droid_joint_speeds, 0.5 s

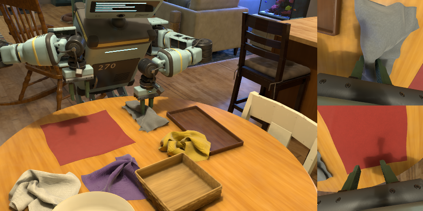R joints 138 66 -86 129 104 -99 65, 398 -284 144, 1 0 -100, 0 -100 0, 50. L joints 127 16 -96 106 91 -84 90, 439 6 27, 0 0 -100, -1 -100 0, 28. Torso joints 290. Base. Camera 1531 -611 717, -75 47 -47, 51 86 5

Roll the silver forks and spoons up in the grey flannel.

[0.01, 0.00, 0.00, 0.00, 0.01, -0.01, 0.00, 0.55, 0.17, 0.05, 0.13, -0.03, 0.20, -0.14, -0.08, 0.64, -0.003, 0.000, 0.000, 0.000]
